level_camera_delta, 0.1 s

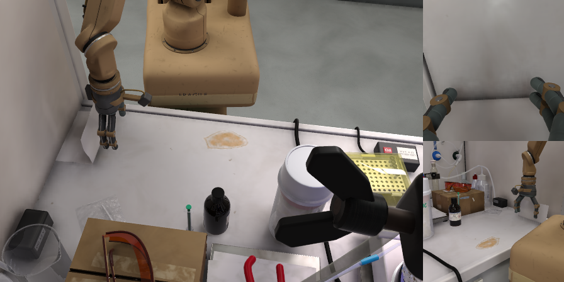R -193 691 608, 0 100 0, -13 0 -99, 82, tips 0 -49 122, 10 47 123, -10 48 123. Camera 1638, 2 77 64, 100 -2 0

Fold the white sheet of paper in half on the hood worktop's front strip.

R476504503500500500500t500500500i500501500m500501499
